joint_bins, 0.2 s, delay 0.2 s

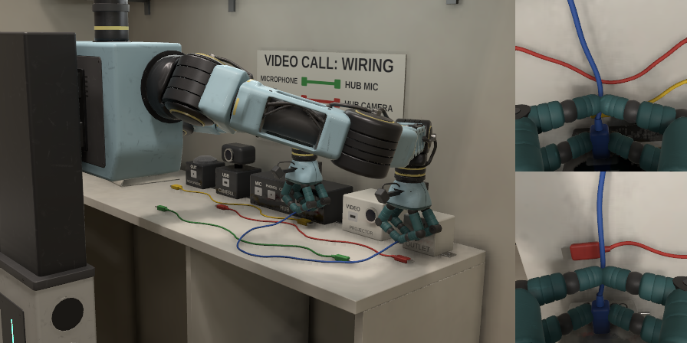R joints 61 56 -68 87 75 -86 -59, 508 -334 885, -1 1 -100, 5 100 1, 0, tips 19 -4 109, 19 7 109, -19 12 107, -19 -13 108. L joints 68 -1 -75 59 63 -91 -38, 514 -38 884, 0 1 -100, 9 100 1, 0, tips 19 5 109, 19 -6 109, -19 -13 108, -19 12 108. Torso joints 722. Base. Camera -560 -1095 1297, 65 73 -20, 75 -66 0

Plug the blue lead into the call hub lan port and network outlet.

128 129 128 129 128 128 129 58 128 122 130 128 135 130 128 134 130 128 122 130 128 129 128 129 128 128 129 61 128 133 129 128 121 130 128 122 130 128 134 130 128 128 128 128
